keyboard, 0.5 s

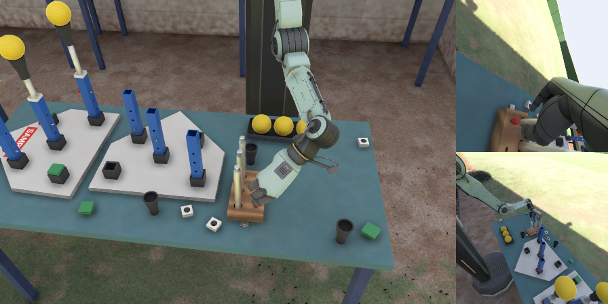R 68 880 703, -40 86 31, -62 0 -79, 20, tips 20 29 148, 20 83 150, 8 52 89, -14 49 79. Base. Camera 991, -2 71 71, 100 3 0

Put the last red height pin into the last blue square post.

> a2 f12 w3 x1
